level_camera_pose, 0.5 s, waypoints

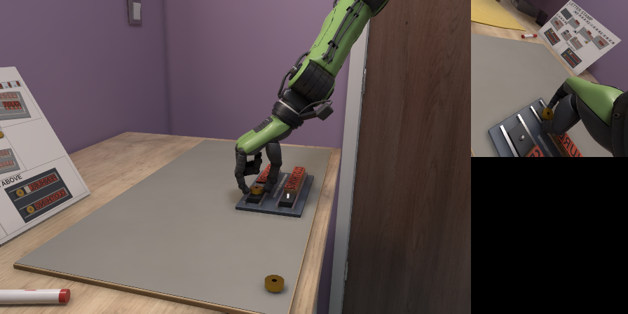R 42 276 710, 0 100 2, -99 1 -16, 15, tips 14 26 124, 15 68 125, 7 44 69, -10 40 61. Base. Camera 320, 0 29 96, 100 0 0
R510569428500600502401501484015t500500500i500500500m500500500r500500500 B500500500

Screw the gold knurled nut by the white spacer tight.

R510569428501600501404501473000t502512498i502490499m499500504r500501504
